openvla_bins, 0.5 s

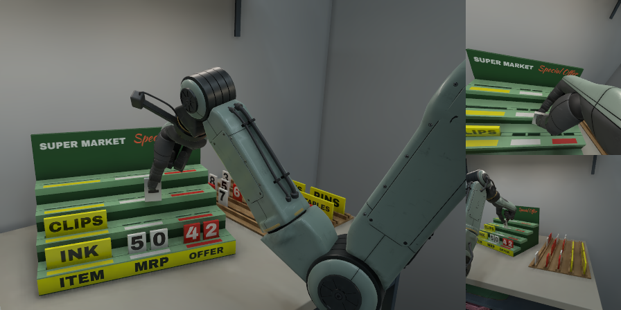R -160 50 765, -42 86 30, -5 -35 94, 0, tips 19 45 148, 22 64 150, 8 54 76, -13 52 67. Base. Camera 416, 3 -96 -27

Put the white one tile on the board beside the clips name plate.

99 157 117 130 96 120 0 128 128 128 128 128 128 128 128 128 128 128 128 128 128 128
